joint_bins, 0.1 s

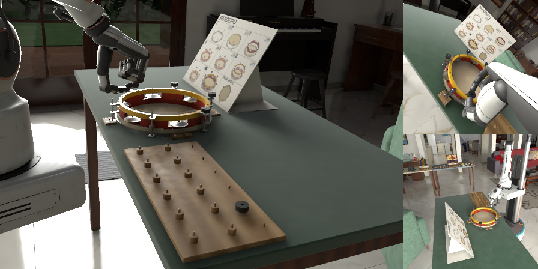R joints -40 4 135 -73 28 88, 466 261 100, 0 -2 -100, 100 6 0, 8, tips 25 45 154, 25 85 156, 9 64 89, -14 61 80, -31 59 72. Torso joints 489. Base. Camera -70 -664 426, 62 69 -38, 76 -65 6

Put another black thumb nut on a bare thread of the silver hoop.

125 134 124 124 125 132 0 128 128 128 128 128 128 128 128 128 128 128 128 128 128 128 128 128 128 128
